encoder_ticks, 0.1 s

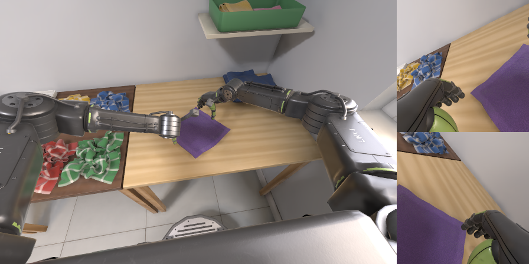R joints 72 31 -93 68 78 -35 9, 621 -125 863, -1 7 -100, 85 53 3, 81, tips 15 -1 124, 21 95 125, 4 95 125, -13 95 122, -28 96 107. L joints 85 18 -114 100 42 -82 123, 501 60 878, 6 -3 -100, -90 -43 -4, 80, tips 15 1 124, 21 -94 126, 4 -94 125, -12 -94 122, -28 -95 107. Torso joints 470. Base. Head -8 54. Camera 97 -11 1429, 58 -8 -81, -14 -99 0
2873,2401,991,2822,2933,1654,2153,81,15,-1,124,21,95,125,4,95,125,-13,95,122,-28,96,107,3010,2253,753,3191,2521,1116,3452,80,15,1,124,21,-94,126,4,-94,125,-12,-94,122,-28,-95,107,470,0,0,2048,1957,2662

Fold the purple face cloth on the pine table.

2854,2402,1025,2769,3044,1648,1974,81,15,0,124,21,94,125,4,95,125,-13,94,122,-28,96,107,2972,2182,774,3092,2536,1097,3471,80,15,1,124,21,-94,125,4,-95,125,-12,-95,122,-28,-95,107,470,0,0,2048,1957,2662
